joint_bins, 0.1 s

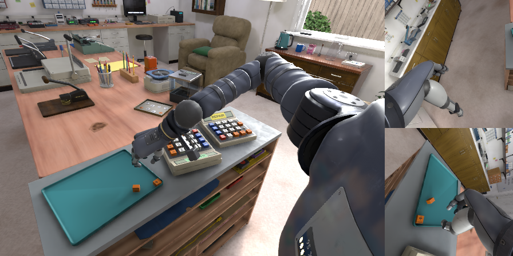R joints 96 82 -114 132 40 -49 28, 458 -315 92, 23 -31 -92, 82 57 1, 16, tips 15 25 124, 16 69 125, 6 44 74, -10 40 66, -21 39 59. L joints 87 51 -60 120 68 -99 61, 503 197 294, 0 0 -100, -100 0 0, 96, tips 15 12 123, 21 -106 124, 4 -106 125, -13 -107 122, -28 -104 102. Torso joints 617. Base. Camera 255 123 534, 13 -83 -55, -98 -19 6

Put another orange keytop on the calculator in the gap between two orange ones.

128 114 122 130 113 110 152 42 128 128 128 128 128 128 128 128 128 128 128 128 128 128 128 128 128 128 128 128 128 128 255 128 128 128 128 128 128 128 128 128 128 128 128 128 128 128 127 128 128 128
